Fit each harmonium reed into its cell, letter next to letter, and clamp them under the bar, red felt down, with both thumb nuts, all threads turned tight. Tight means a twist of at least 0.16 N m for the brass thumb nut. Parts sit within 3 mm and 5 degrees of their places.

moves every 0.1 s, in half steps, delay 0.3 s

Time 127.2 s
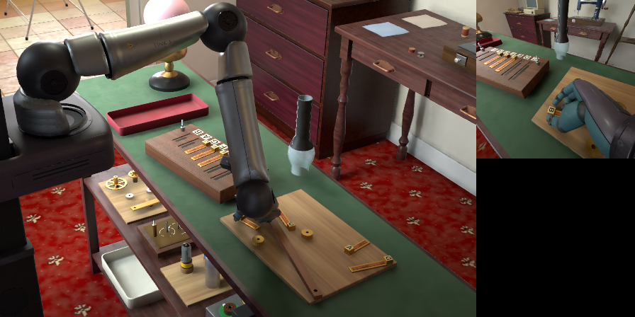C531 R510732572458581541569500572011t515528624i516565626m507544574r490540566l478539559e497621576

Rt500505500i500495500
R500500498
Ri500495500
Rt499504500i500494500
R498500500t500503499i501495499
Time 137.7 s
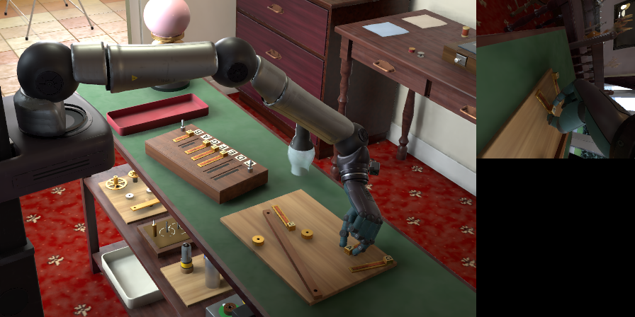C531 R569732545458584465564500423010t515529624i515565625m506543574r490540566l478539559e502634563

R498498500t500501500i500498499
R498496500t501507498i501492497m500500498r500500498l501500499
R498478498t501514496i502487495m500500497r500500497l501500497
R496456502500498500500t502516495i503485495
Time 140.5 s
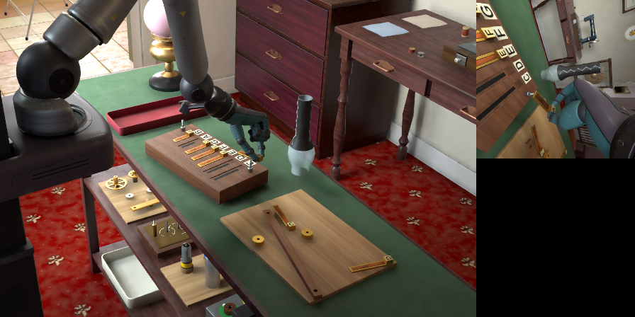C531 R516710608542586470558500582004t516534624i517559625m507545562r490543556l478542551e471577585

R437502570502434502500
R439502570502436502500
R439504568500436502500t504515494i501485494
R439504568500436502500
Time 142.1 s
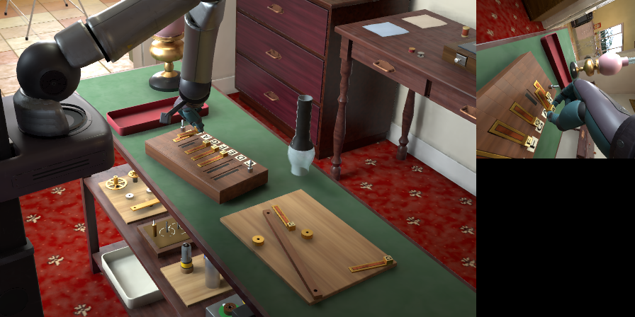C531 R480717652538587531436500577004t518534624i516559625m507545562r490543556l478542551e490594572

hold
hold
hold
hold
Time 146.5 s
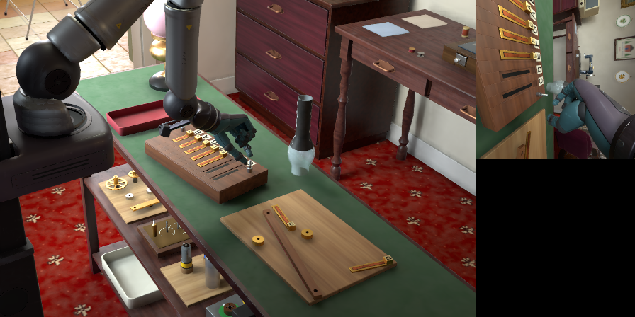C531 R514712600558577473542500591010t515529624i515565625m506543574r490540566l479539560e479583580

R566524410493562493500
R563530412493560493500
R559536420492556495500
R552542429492548495500
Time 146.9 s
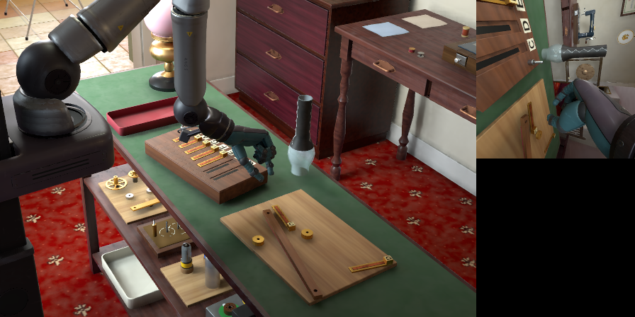C531 R524714586549573453569500572010t515529624i515565625m506543574r490540566l478539560e481586581

R538546448494536497500
R524544464496524498500
R512532481
hold
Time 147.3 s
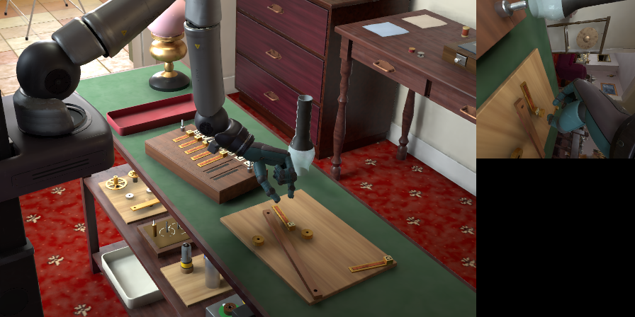C531 R534720571533570436589500546010t515529624i515565625m506543574r490540566l478539560e485594583

hold
R498500498500500500500
hold
hold
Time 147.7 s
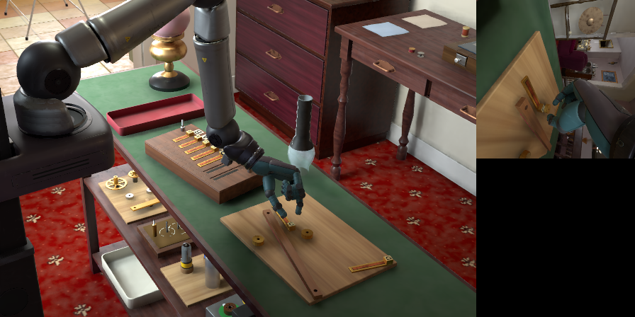C531 R537726567526568432593500536010t515529624i515565625m506543574r490540566l478539560e488601584

R500512498
R502526496
R502532496e514534497
R500530496
R498522498
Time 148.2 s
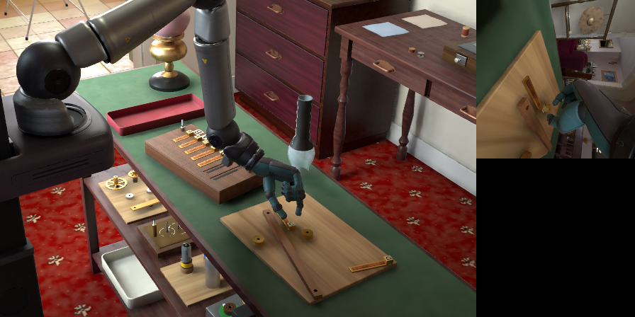C531 R537727567526568432593500536010t515529624i515565625m506543574r490540566l478539560e488601584

R498516498
hold
hold
hold
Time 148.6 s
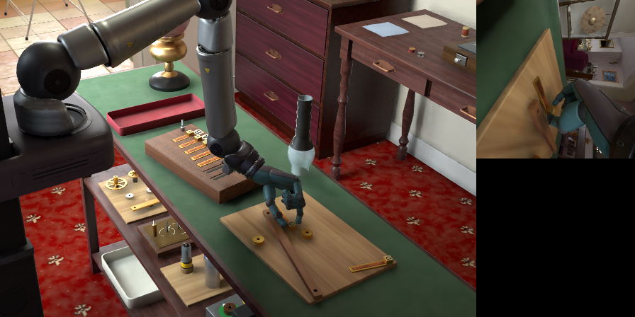C531 R537732566526568432593500536010t515529624i515565625m506543574r490540566l478539560e490606584

hold
Rt500504500i500496500
R500500500
hold
Rt500503500i500496500
Rt500503500i500496500
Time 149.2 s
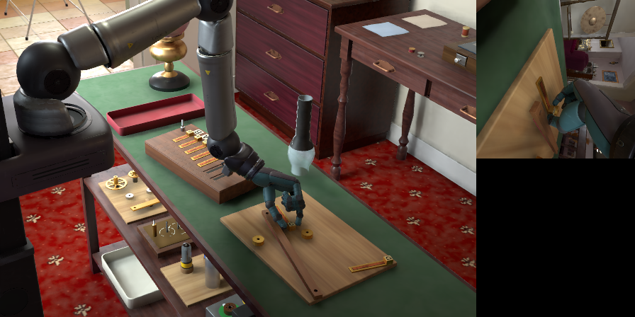C531 R537733566526568432593500536010t515529624i515565625m506543574r490540566l478539560e490607584

R498496498t500499500i500499500
R498476498t501506498i501494498m500500499r500500499l500500499
R496452500500498500500t501513496i502488495m500500497r500500497l501500497
R489428511502486500500t502517494i503485494
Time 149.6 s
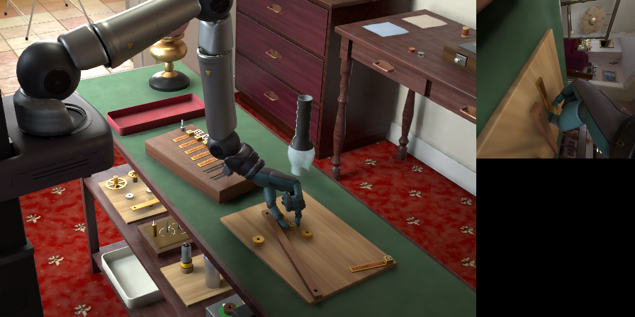C531 R537733567526568432593500536005t515533624i515561626m506543574r490540566l478539560e490608584

R479416524502472502500m500500497r500500497l501501497
R470422539504454502500i502486495m500500497r500500497l501501497
R463436548504442502500i502485495m500500497
R458452552506436505500m500500497r500500497l500500498e483444468
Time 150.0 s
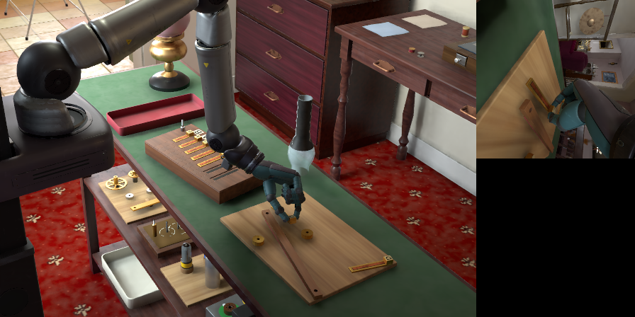C531 R537727567528568432593500538003t515533624i516559625m506543572r490540564l479539557e488601583

R458464554506434505500m500500497r500500497l500500498e492456461
R460472554506434505500e498464458
R458478556504432504500i502484494m500500497r500501497l500501498e500472458
R460482556503432506500
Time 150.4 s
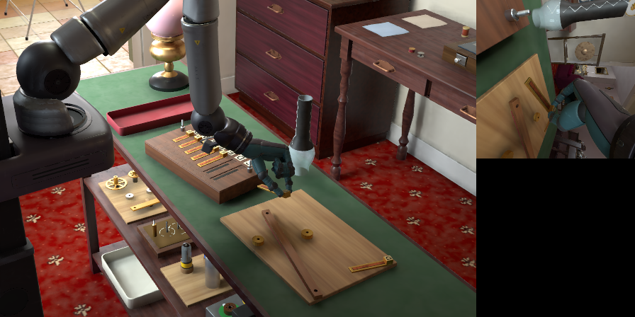C531 R531714577548570447574500568002t515534623i516560625m506544568r490540560l479540554e483586578

R460486554503432506500m500500497
R462490552503434506500
R464492553503432506500m500501498r499501499l500501499
R464496555501432508500
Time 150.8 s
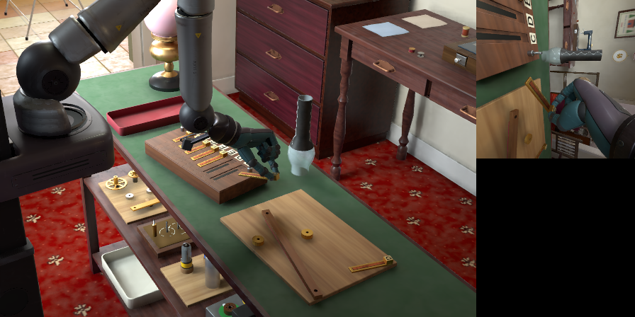C531 R526711586561572468546501589002t515534623i516560625m506544565r490541557l479541552e483583573

R466498555501432508500
R466502555501432506500r500502499
R468504555499432506500
R468510553499432506500
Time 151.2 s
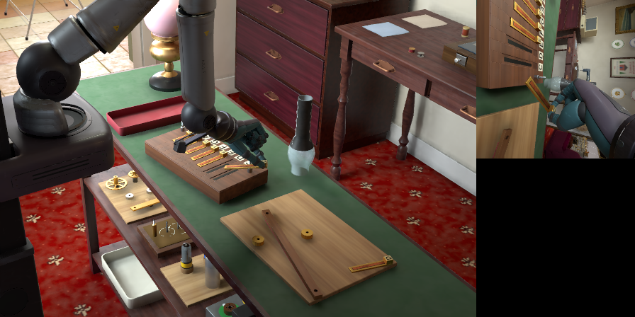C531 R520709596566575494509501600003t515534623i516560625m506545563r490542556l478542551e484580566

R470514553497434506500
R473522547497440506500
R475528544497446506500
R480534534498458504500
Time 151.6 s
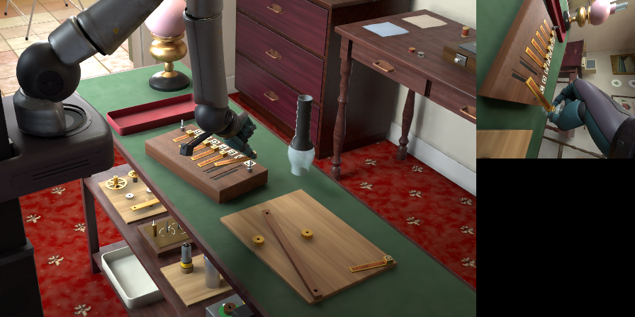C531 R514710607560578519469500595003t515534623i516560625m506545563r490543556l478542551e486581561

R485536525500470504500
R491526513500482502500
R496514504
hold
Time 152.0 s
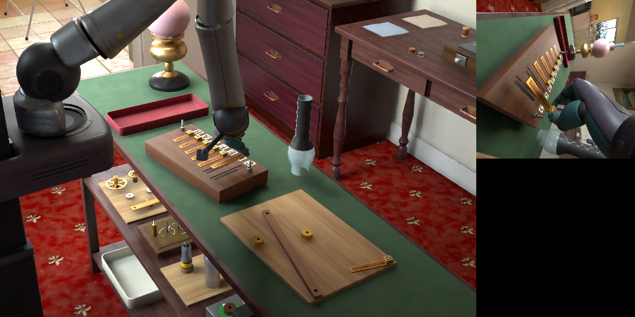C531 R509715616549580536440501580003t515534623i516560625m506545562r490543556l478542551e489586562

hold
hold
R502508500501500510500
R504516500500502518500
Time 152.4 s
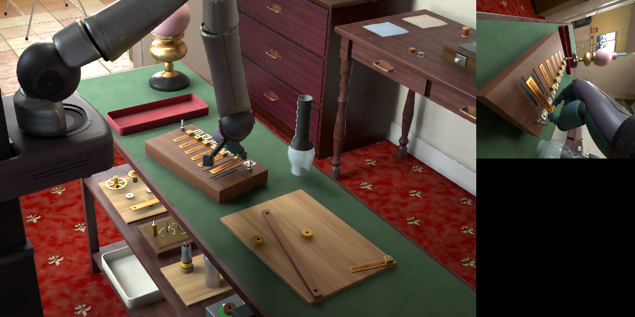C531 R508718618545580539434500575003t515534623i516560625m506545562r490543556l478542551e491589563

R504522498500502516500
R502522500
R498520498
R498518498
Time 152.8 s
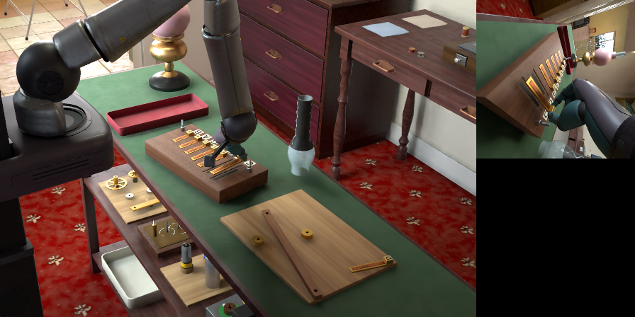C531 R508720618540583539435496576003t515534623i516560625m506545562r490543556l478542551e492592564

R498514498
R498510500
hold
hold
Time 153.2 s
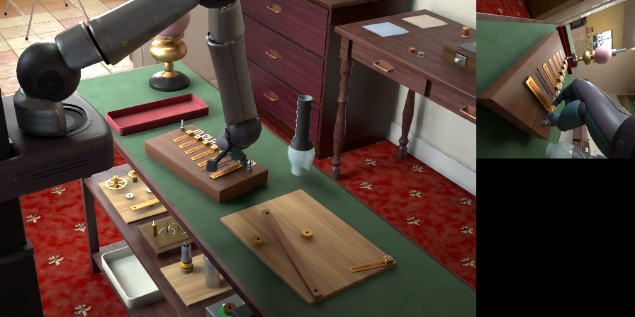C531 R508723618539584539435494576003t515534623i516560625m506545563r490543556l478542551e493594564

hold
hold
R500502498t501511497i502488496
Rt501504499i501496499
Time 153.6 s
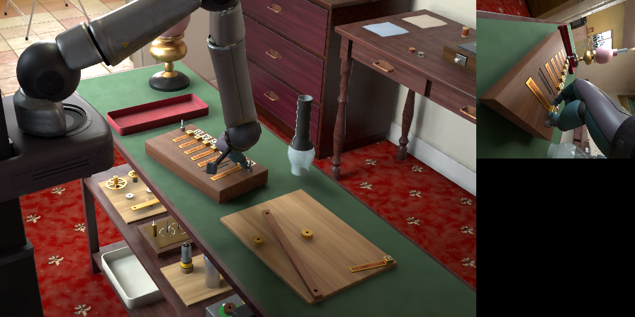C531 R508725618539583539435495576003t515534623i516560625m506545562r490543556l478542551e494596564

Rt500499500i500501500
R500496498t501497500i500503500
R498478498
R503454494
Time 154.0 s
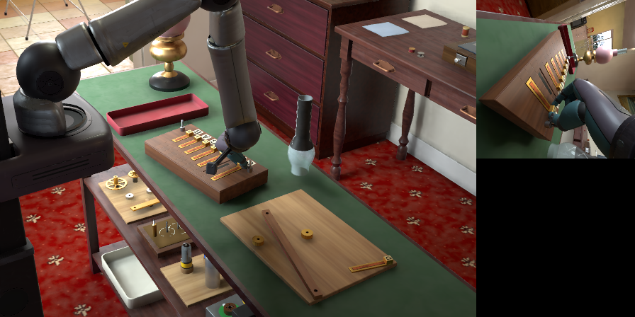C531 R508725618539583539435495576003t514534623i516561625m506545562r490543556l478542551e494596564

R518432478502502498500
R539422456502506496500t500498501i499501500m500499505r500498504l500498504
R563430430503510494500l500499503e483450452
R580444410503512494500t499496501r500499503
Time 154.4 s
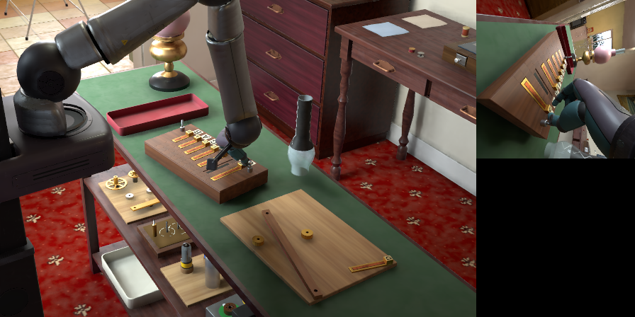C531 R509720617539583539435495576007t515532623i516563625m506545562r490543556l478542551e492593564

R589462401505512492500m500500506r500499506l501498503
R593472395505514492500t500499500r500499505l501498503
R593482395503514490500m500500505l501499503
R593488395503514490500r500500502
